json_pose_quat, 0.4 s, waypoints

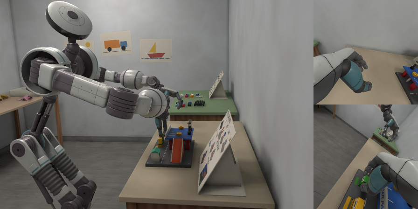R 570 153 65, 1 2 -100, -2 100 2, 27, tips 21 33 153, 30 81 154, 5 80 155. L 605 499 164, 18 -65 -74, -96 -26 0, 49, tips 21 -23 153, 30 -93 155, 6 -93 154. Base. Camera 849 -1588 601, -17 97 -20, 99 16 -4
{"right": {"position": [0.570, 0.153, 0.065], "rotation": [0.004, -0.008, 1.000, 0.008], "gripper": 0.027, "thumb": [0.021, 0.033, 0.153], "index": [0.030, 0.081, 0.154], "middle": [0.005, 0.080, 0.155]}, "left": {"position": [0.605, 0.499, 0.164], "rotation": [0.217, 0.741, -0.567, 0.286], "gripper": 0.049, "thumb": [0.021, -0.023, 0.153], "index": [0.030, -0.093, 0.155], "middle": [0.006, -0.093, 0.154]}, "base": [0.000, 0.000, 0.000]}

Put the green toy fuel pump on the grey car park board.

{"right": {"position": [0.569, 0.153, 0.082], "rotation": [0.002, -0.010, 1.000, 0.005], "gripper": 0.042, "thumb": [0.021, 0.029, 0.153], "index": [0.030, 0.087, 0.154], "middle": [0.006, 0.087, 0.155]}, "left": {"gripper": 0.050, "index": [0.030, -0.092, 0.155], "middle": [0.005, -0.091, 0.154]}, "base": [0.000, 0.000, 0.001]}
